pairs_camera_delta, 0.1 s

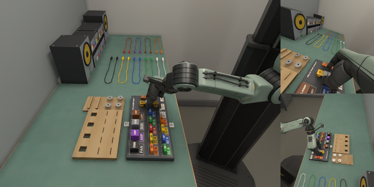R 35 31 705, -36 71 61, 6 -63 77, 7, tips 19 38 149, 21 72 150, 8 54 76, -14 52 67. Base. Camera 525, 2 -77 -63

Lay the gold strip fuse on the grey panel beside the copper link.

position x=-1 y=+2 z=+3 rotation rx=+0.0 ry=+0.4 rz=+0.2 grip=-7 thumb thumb_x=+1 thumb_y=+14 thumb_z=-4 index index_x=+2 index_y=-13 index_z=-4 middle middle_x=+0 middle_y=+0 middle_z=+0 ring ring_x=+0 ring_y=-1 ring_z=+0
